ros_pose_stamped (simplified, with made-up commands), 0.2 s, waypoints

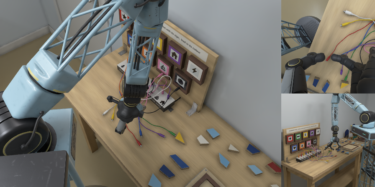R 304 -278 118, 0 16 -99, 84 -53 -8, 16, tips 0 -21 158, 30 124 157, 0 18 160, -30 124 157. Base. Camera -302 -284 1156, 60 -6 -80, -10 -99 0
pose: {position: {x: 0.3035, y: -0.2781, z: 0.1183}, orientation: {x: -0.875, y: -0.477, z: -0.039, w: 0.069}}
gripper: {position: 0.0159}
thumb: {thumb_x: 0.0000, thumb_y: -0.0207, thumb_z: 0.1576}
index: {index_x: 0.0303, index_y: 0.1240, index_z: 0.1573}
middle: {middle_x: 0.0000, middle_y: 0.0185, middle_z: 0.1599}
ring: {ring_x: -0.0303, ring_y: 0.1244, ring_z: 0.1573}
base: {forward: 0.0000, left: 0.0000, turn_left: 0.000}

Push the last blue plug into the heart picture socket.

pose: {position: {x: 0.2824, y: -0.2910, z: 0.1041}, orientation: {x: -0.921, y: -0.382, z: 0.032, w: 0.070}}
gripper: {position: 0.0160}
thumb: {thumb_x: 0.0000, thumb_y: -0.0210, thumb_z: 0.1577}
index: {index_x: 0.0303, index_y: 0.1235, index_z: 0.1576}
middle: {middle_x: 0.0000, middle_y: 0.0180, middle_z: 0.1598}
ring: {ring_x: -0.0303, ring_y: 0.1239, ring_z: 0.1576}
base: {forward: -0.0001, left: 0.0000, turn_left: 0.000}
